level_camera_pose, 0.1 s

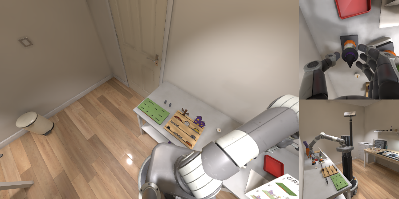R 830 816 189, 0 100 0, -78 0 -62, 60, tips 0 -40 175, 30 34 177, 0 44 179, -30 34 177. Base. Camera 961, 0 81 58, 100 0 0
R707704297500600500422500438060t500500500i500500500m500500500r500500500 B500500500

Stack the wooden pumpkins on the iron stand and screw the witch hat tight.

R707704297500600500422500438061t500496500i500506501m500498500r500507501
